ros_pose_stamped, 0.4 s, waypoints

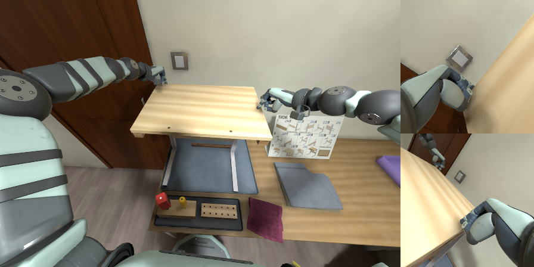R 553 -173 520, 23 41 -88, 81 42 41, 0, tips 18 37 67, 14 42 105, 5 37 62, -8 34 56. L 717 231 512, 37 -17 -91, -90 20 -40, 0, tips 17 -37 68, 16 -40 105, 5 -37 62, -8 -34 55. Base. Head 6 48. Camera 134 8 822, 67 6 -74, 10 -100 0
right_pose: {position: {x: 0.5530, y: -0.1725, z: 0.5203}, orientation: {x: -0.479, y: -0.844, z: -0.243, w: 0.001}}
right_gripper: {position: 0.0000}
right_thumb: {thumb_x: 0.0179, thumb_y: 0.0371, thumb_z: 0.0674}
right_index: {index_x: 0.0142, index_y: 0.0420, index_z: 0.1051}
right_middle: {middle_x: 0.0050, middle_y: 0.0366, middle_z: 0.0622}
right_ring: {ring_x: -0.0080, ring_y: 0.0340, ring_z: 0.0560}
left_pose: {position: {x: 0.7168, y: 0.2314, z: 0.5120}, orientation: {x: -0.605, y: 0.769, z: -0.185, w: 0.093}}
left_gripper: {position: 0.0000}
left_thumb: {thumb_x: 0.0174, thumb_y: -0.0372, thumb_z: 0.0675}
left_index: {index_x: 0.0162, index_y: -0.0398, index_z: 0.1046}
left_middle: {middle_x: 0.0050, middle_y: -0.0366, middle_z: 0.0623}
left_ring: {ring_x: -0.0082, ring_y: -0.0341, ring_z: 0.0555}
base: {forward: 0.0000, left: 0.0000, turn_left: 0.000}
head: {pan: 0.097, tilt: 0.835}

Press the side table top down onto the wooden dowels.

right_pose: {position: {x: 0.5603, y: -0.1727, z: 0.5293}, orientation: {x: -0.484, y: -0.843, z: -0.235, w: 0.002}}
right_thumb: {thumb_x: 0.0173, thumb_y: 0.0374, thumb_z: 0.0670}
right_index: {index_x: 0.0132, index_y: 0.0488, index_z: 0.1060}
right_middle: {middle_x: 0.0050, middle_y: 0.0366, middle_z: 0.0621}
right_ring: {ring_x: -0.0079, ring_y: 0.0340, ring_z: 0.0559}
left_pose: {position: {x: 0.7168, y: 0.2304, z: 0.5214}, orientation: {x: -0.603, y: 0.770, z: -0.185, w: 0.091}}
left_thumb: {thumb_x: 0.0177, thumb_y: -0.0366, thumb_z: 0.0672}
left_index: {index_x: 0.0164, index_y: -0.0305, index_z: 0.1005}
left_middle: {middle_x: 0.0048, middle_y: -0.0364, middle_z: 0.0622}
left_ring: {ring_x: -0.0080, ring_y: -0.0340, ring_z: 0.0561}
base: {forward: 0.0001, left: -0.0001, turn_left: 0.000}
